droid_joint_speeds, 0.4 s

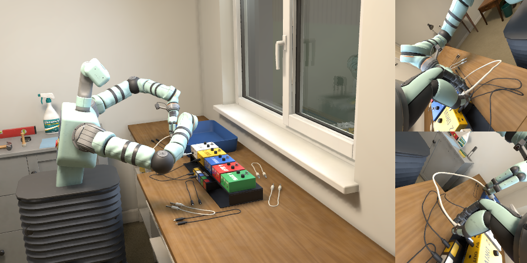R joints 70 52 -40 103 126 -93 -9, 496 -93 134, 2 0 -100, -9 100 0, 6, tips 12 28 106, 20 45 106, 6 49 106. L joints 113 54 -86 97 148 -63 -27, 490 9 202, 0 0 -100, 18 98 0, 7, tips 13 -28 104, 21 -45 105, 6 -49 105. Torso joints 156. Base. Camera 52 -1932 804, 27 92 -29, 95 -29 -5

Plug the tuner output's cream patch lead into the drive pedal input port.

[0.03, -0.40, -0.13, -0.39, -0.31, 0.09, -0.15, 1.00, 0.000, 0.000, 0.000, 0.000, 0.000, 0.000, 0.000, 0.000, 0.000, -0.27, -0.25, 0.56, -0.47, 0.45, -1.14, -0.35, 1.00, 0.000, 0.000, 0.000, 0.000, 0.000, 0.000, 0.000, 0.000, 0.000, 0.001, 0.000, 0.000, 0.000]
